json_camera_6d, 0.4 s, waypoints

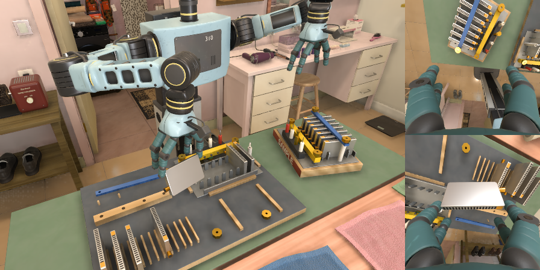R -62 58 659, -9 86 50, -70 31 -65, 104, tips 18 -59 131, 19 61 131, -19 50 133, -19 -50 133. L 352 -235 896, 3 83 56, -85 32 -43, 112, tips 19 66 131, 19 -66 131, -19 -66 131, -19 66 131. Base. Camera 607, -3 -83 -56
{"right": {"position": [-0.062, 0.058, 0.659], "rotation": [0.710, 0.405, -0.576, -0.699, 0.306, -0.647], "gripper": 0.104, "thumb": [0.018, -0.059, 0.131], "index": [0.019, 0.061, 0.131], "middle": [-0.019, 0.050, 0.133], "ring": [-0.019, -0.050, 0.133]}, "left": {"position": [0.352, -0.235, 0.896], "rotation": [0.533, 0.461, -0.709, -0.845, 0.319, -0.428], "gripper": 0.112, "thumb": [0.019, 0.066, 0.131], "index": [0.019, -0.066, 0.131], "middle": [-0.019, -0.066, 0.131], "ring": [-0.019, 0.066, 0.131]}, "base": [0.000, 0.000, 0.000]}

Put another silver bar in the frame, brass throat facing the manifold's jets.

{"right": {"position": [0.014, 0.013, 0.724], "rotation": [-0.094, 0.649, -0.755, -0.971, 0.109, 0.214], "gripper": 0.086, "thumb": [0.018, -0.034, 0.133], "index": [0.019, 0.023, 0.132], "middle": [-0.019, 0.021, 0.133], "ring": [-0.019, -0.021, 0.132]}, "left": {"position": [0.352, -0.235, 0.896], "rotation": [0.533, 0.460, -0.710, -0.845, 0.320, -0.428], "gripper": 0.112, "thumb": [0.019, 0.066, 0.131], "index": [0.019, -0.066, 0.131], "middle": [-0.019, -0.066, 0.131], "ring": [-0.019, 0.066, 0.131]}, "base": [0.000, 0.000, 0.000]}
